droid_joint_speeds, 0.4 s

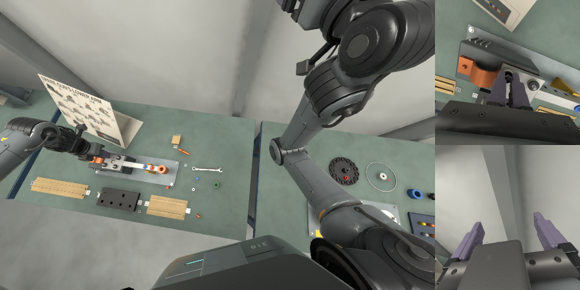R joints 44 5 -5 136 7 -98 -1, 538 -240 668, 99 0 -14, 0 -100 0, 94. L joints 92 61 -116 81 -66 4 -78, 488 475 151, 0 0 -100, -18 -98 0, 12. Torso joints 578. Base. Camera 210 -11 822, 30 -7 -95, -21 -98 0

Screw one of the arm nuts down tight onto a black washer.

[0.01, 0.00, 0.00, 0.00, 0.00, -0.01, 0.00, 0.00, 0.25, -0.07, -0.40, 0.04, 0.17, 0.15, -2.08, 1.00, -0.004, 0.000, 0.000, 0.000]
